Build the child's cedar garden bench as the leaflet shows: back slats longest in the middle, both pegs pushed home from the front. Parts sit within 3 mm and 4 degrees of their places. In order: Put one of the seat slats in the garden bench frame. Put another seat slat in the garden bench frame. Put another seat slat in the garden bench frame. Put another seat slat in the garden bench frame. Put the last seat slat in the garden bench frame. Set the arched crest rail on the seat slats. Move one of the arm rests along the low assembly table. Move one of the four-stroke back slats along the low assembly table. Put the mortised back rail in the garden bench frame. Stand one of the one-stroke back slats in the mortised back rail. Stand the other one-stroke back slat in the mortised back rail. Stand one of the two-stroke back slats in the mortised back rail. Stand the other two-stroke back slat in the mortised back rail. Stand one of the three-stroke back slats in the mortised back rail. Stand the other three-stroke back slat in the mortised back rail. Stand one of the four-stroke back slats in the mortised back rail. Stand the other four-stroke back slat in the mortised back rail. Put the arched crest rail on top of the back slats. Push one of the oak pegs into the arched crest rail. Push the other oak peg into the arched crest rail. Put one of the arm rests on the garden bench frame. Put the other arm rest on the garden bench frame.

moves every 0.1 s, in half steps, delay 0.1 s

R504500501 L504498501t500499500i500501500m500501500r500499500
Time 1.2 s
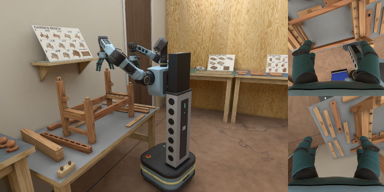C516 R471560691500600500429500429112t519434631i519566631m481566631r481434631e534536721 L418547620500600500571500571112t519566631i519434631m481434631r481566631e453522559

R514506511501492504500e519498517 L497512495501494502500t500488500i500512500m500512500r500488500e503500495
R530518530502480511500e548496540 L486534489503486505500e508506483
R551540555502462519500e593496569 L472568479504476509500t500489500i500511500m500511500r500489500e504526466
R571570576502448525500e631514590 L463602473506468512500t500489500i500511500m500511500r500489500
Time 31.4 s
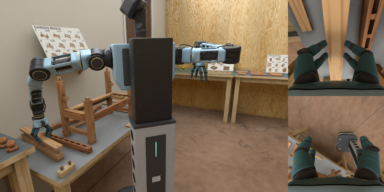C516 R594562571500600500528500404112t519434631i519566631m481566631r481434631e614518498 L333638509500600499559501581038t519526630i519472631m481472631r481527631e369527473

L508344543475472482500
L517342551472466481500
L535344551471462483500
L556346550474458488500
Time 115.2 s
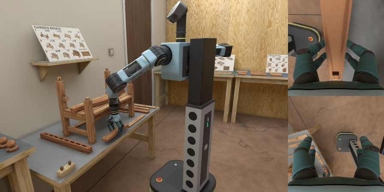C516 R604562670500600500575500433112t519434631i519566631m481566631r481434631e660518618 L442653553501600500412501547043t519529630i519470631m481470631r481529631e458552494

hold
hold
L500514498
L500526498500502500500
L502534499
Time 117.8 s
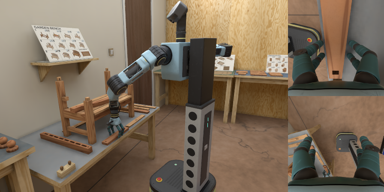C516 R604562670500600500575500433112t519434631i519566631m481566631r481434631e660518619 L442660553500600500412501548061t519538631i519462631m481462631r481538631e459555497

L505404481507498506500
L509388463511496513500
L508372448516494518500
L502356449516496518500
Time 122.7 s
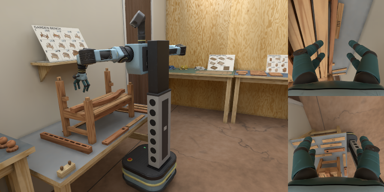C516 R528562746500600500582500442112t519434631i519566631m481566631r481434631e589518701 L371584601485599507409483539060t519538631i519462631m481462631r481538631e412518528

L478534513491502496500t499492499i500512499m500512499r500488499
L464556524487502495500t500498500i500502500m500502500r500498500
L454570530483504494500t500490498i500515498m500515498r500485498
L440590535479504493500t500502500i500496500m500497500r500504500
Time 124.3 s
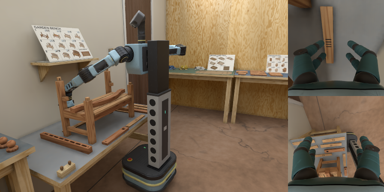C516 R528562746500600500582500442112t519434631i519566631m481566631r481434631e589518701 L342642599501600497414502550055t518535631i519464631m481465631r481536631e398551563

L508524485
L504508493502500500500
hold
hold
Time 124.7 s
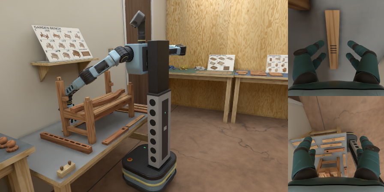C516 R528562746500600500582500442112t519434631i519566631m481566631r481434631e589518701 L343647596500600499414500551055t518535631i519464631m481465631r481536631e400553562

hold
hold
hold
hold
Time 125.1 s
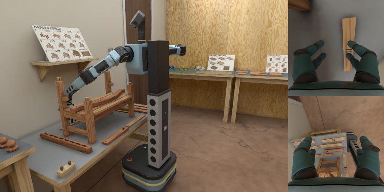C516 R528562746500600500582500442112t519434631i519566631m481566631r481434631e589518701 L343647595500600500414500551055t518535631i519464631m481465631r481536631e400553562

L497480512500500502500
L492460527498498501500
L483440554493496503500
L477432575491492504500
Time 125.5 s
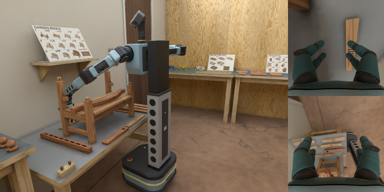C516 R528562746500600500582500442112t519434631i519566631m481566631r481434631e589518701 L343645597500600500414500550055t518535631i519464631m481465631r481536631e399553561

L477420583488492506500
L481412574486490507500
L492408552484490507500
L500414529485492505500
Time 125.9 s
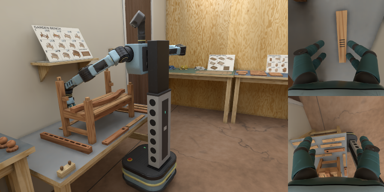C516 R528562746500600500582500442112t519434631i519566631m481566631r481434631e589518701 L339634608498600494412501547055t518535631i519464631m481465631r481536631e396550567

L503438513489494504500
hold
hold
hold
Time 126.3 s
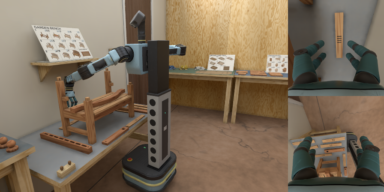C516 R528562746500600500582500442112t519434631i519566631m481566631r481434631e589518701 L339623612495599487410501543055t518535631i519464631m481465631r481536631e394546568

hold
hold
R502504499 L502504499
R502516499e500516502 L502516499e498512500
R500532498e500534502 L502534499e498530500
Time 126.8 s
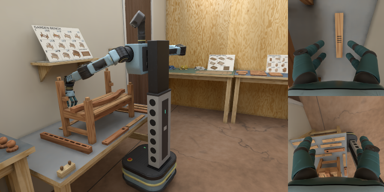C516 R528562746500600500582500442112t519434631i519566631m481566631r481434631e589518701 L339623612495599487410502543055t518535631i519464631m481465631r481536631e394546568

R500552498e500552502 L500552498e498550500
R500566498e500560500 L500566498e501562502
R502572499e500560500 L500570498e501566504
R502568499e500560500 L500566498e501564502
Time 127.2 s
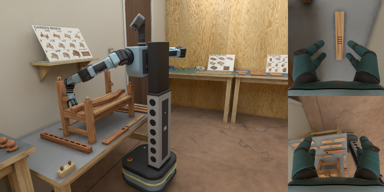C516 R528569746500600500582500442112t519434631i519566631m481566631r481434631e589524701 L339630612496599487410502543055t518535631i519464631m481465631r481536631e394552568

R502562499e500560500 L502562499e500562500
R500558498e500562502 L502558499e500560500
R500550498e500560502 L502550499e499556498
R500536498e499550504 L500536500e499544496
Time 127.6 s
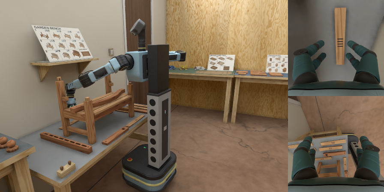C516 R528579746500600500582500442112t519434631i519566631m481566631r481434631e589533701 L339640612496599487410502543055t518535631i519464631m481465631r481536631e394562568

L500518500e499526498
R502506499
hold
hold
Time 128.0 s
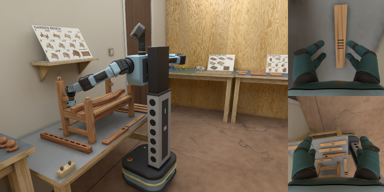C516 R528583746500600500582500442112t519434631i519566631m481566631r481434631e589539701 L339644612496599487410502543055t518535631i519464631m481465631r481536631e394567568

L496490481509498498500
L492482465515496495500
L489488450522494493500
L489504450522494493500
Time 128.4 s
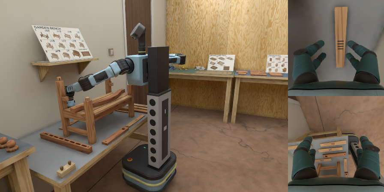C516 R528584746500600500582500442112t519434631i519566631m481566631r481434631e589539701 L338643609497600491409501542055t518535631i519464631m481465631r481536631e394566565

L491522461
L493532478509496498500
L498528489504498499500
hold
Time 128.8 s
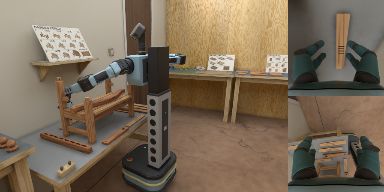C516 R528583746500600500582500442112t519434631i519566631m481566631r481434631e589539701 L337645604500600499408500540055t518535631i519464631m481465631r481536631e395566561

hold
hold
hold
L496478516496500499500
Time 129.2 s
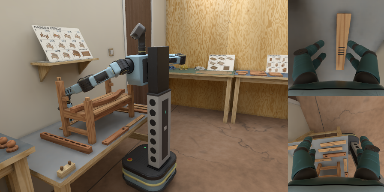C516 R528584746500600500582500442112t519434631i519566631m481566631r481434631e589539701 L337647604500600500408500540055t518535631i519464631m481465631r481536631e395567561

L491456531492500498500
L484436550485498501500
L483434556483498502500
L486450542485498503500
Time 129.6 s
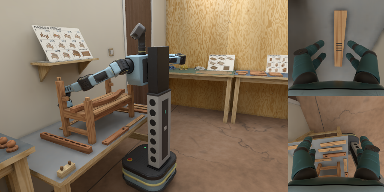C516 R528584746500600500582500442112t519434631i519566631m481566631r481434631e589539701 L335641608500600496408502539055t518535631i519464631m481465631r481536631e394566564

L492470525
hold
hold
hold
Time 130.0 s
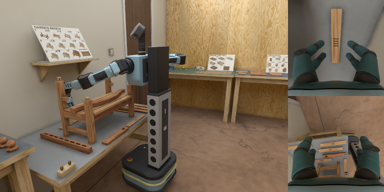C516 R528584746500600500582500442112t519434631i519566631m481566631r481434631e589539701 L334636612500600490408503539055t518535631i519464631m481465631r481536631e392564571

hold
R500502500
R500510498e500512502 L502510500e500512502
R502526499e500528502 L502526499e500526502
R502542499e500544502 L502542499e500542502
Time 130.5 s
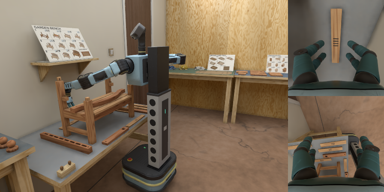C516 R528584746500600500582500442112t519434631i519566631m481566631r481434631e589539701 L334636612500600490408503539055t518535631i519464631m481465631r481536631e392564571

R502548499e500550502 L500546498e500550502
R500540500e500544502 L500540500e500542502
hold
hold
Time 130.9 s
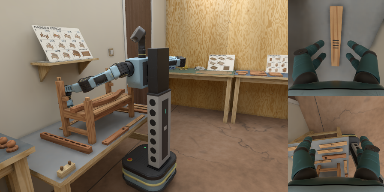C516 R528591746500600500582500442112t519434631i519566631m481566631r481434631e589546701 L334643612500600490408503539055t518535631i519464631m481465631r481536631e392571571

R502502499
hold
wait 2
L498492481510500500500
L495488468519502498500
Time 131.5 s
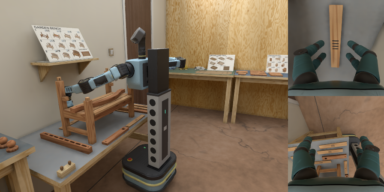C516 R528592746500600500582500442112t519434631i519566631m481566631r481434631e589548701 L334645613500600490408503539055t518535631i519464631m481465631r481536631e392572571

L494502466519502498500
L496522474515500499500
L499528487
hold
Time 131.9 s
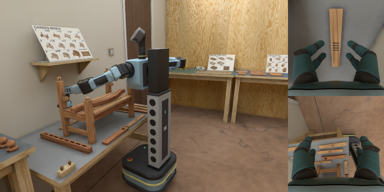C516 R528592746500600500582500442112t519434631i519566631m481566631r481434631e589548701 L333645609500600499408501540055t518535631i519464631m481465631r481536631e393572566

L500508498
hold
hold
hold
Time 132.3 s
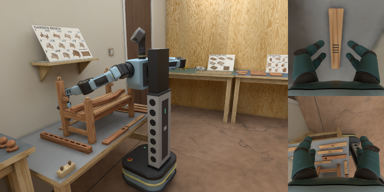C516 R528592746500600500582500442112t519434631i519566631m481566631r481434631e589548701 L333647608500600500408500539055t518535631i519464631m481465631r481536631e393573565

L500524498
L500548498500502500500
L500564498
L500562498
L500554498
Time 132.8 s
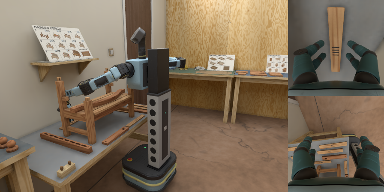C516 R528592746500600500582500442112t519434631i519566631m481566631r481434631e589548701 L333653608500600500408500540055t518535631i519464631m481465631r481536631e394575568

L502544499
L502530499
hold
hold
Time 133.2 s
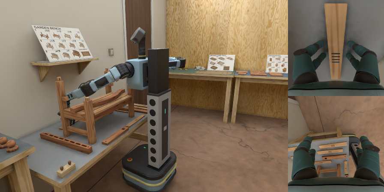C516 R528592746500600500582500442112t519434631i519566631m481566631r481434631e589548701 L333660608501600500408500540055t518535631i519464631m481465631r481536631e394578572

hold
hold
Lt500488500i500512500m500512500r500488500
hold
Lt500488500i500512500m500512500r500488500
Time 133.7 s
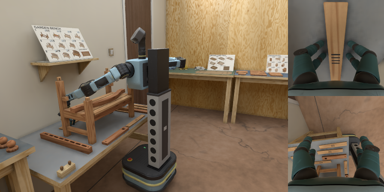C516 R528592746500600500582500442112t519434631i519566631m481566631r481434631e589548701 L333661608500600500408500540052t518534631i519466631m481467631r481534631e394578572

L500502498t500498500i500505500m500504500r500496500
Lt500493498i500511497m500512497r500489497
Lt500485495i500523492m500524492r500477492
Lt500479492i500531487m500532486r500469487
hold
L500488498
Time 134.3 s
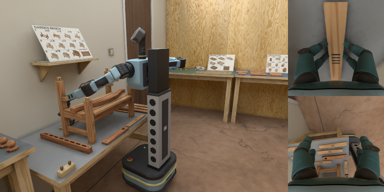C516 R528592746500600500582500442112t519434631i519566631m481566631r481434631e589548701 L333661608500600500408500540034t518524630i519474631m481475631r481525630e394578572

L500466498
L502438499500498502500
L508414500500496502500
L519392498497490505500
